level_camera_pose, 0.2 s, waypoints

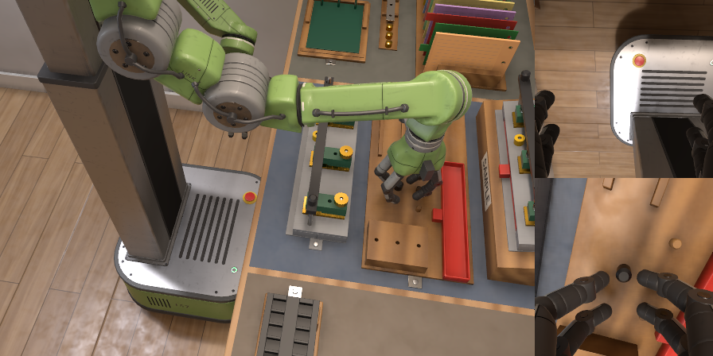R 252 839 545, 0 100 1, 98 0 18, 25, tips 18 -21 146, 18 21 147, -18 20 147, -18 -20 147. L -74 1090 954, 0 100 0, -16 0 -99, 126, tips 18 74 147, 18 -74 147, -18 -74 147, -18 74 147. Base. Camera 1692, -1 83 56, 100 1 0
R563710386500600501598500518025t500500500i500500500m500500500r500500500 L482773489500600500484500401126t500500500i500500500m500500500r500500500 B500500500

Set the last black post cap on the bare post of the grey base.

R563712386500600500598500518025 L481772489
